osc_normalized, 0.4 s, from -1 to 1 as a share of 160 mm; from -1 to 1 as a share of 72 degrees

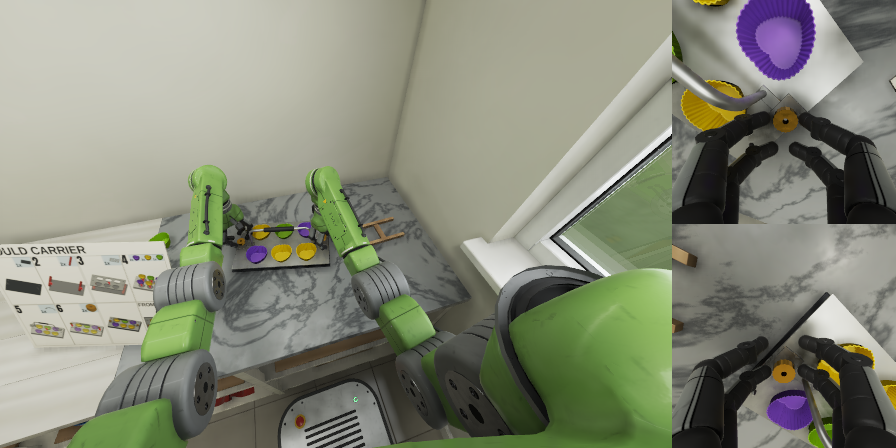R 577 -129 44, 0 0 -100, -50 86 0, 32, tips 18 -24 147, 18 24 147, -18 23 147, -18 -23 146. L 673 168 45, 0 0 -100, -50 86 0, 29, tips 19 23 146, 18 -22 146, -18 -14 144, -18 14 144. Base. Head -17 49. Camera 110 -23 678, 63 -19 -76, -29 -96 0

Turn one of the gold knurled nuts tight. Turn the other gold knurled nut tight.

[0.079, -0.042, 0.002, 0.002, 0.000, 0.663, 0.54, 0.000, 0.010, 0.000, 0.000, -0.012, 0.000, 0.000, -0.016, -0.001, 0.000, 0.013, -0.002, -0.075, 0.048, -0.001, 0.000, 0.001, 0.663, 0.55, 0.000, -0.006, 0.000, 0.000, 0.008, -0.002, 0.000, -0.011, 0.005, 0.000, 0.006, 0.007, 0.000, 0.000, 0.000, 0.000, 0.000]
